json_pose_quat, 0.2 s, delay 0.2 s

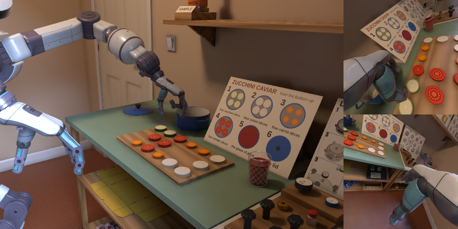R 490 -490 185, 0 0 -100, 100 0 0, 119, tips 21 -14 152, 30 130 154, 6 130 155. L 846 121 104, -2 -9 -100, -96 27 -1, 43, tips 21 -14 149, 22 -102 151, 9 -54 93. Base. Camera 731 -1199 543, 8 95 -32, 100 -9 0
{"right": {"position": [0.490, -0.490, 0.185], "rotation": [0.000, 0.707, 0.707, 0.000], "gripper": 0.119, "thumb": [0.021, -0.014, 0.152], "index": [0.030, 0.130, 0.154], "middle": [0.006, 0.130, 0.155]}, "left": {"position": [0.846, 0.121, 0.104], "rotation": [0.036, 0.604, -0.796, 0.030], "gripper": 0.043, "thumb": [0.021, -0.014, 0.149], "index": [0.022, -0.102, 0.151], "middle": [0.009, -0.054, 0.093]}, "base": [0.000, 0.000, 0.000]}

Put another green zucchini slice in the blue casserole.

{"right": {"position": [0.491, -0.491, 0.186]}, "left": {"position": [0.834, 0.106, 0.067], "rotation": [-0.001, 0.648, -0.761, 0.005], "thumb": [0.021, -0.015, 0.148], "index": [0.022, -0.101, 0.150]}}
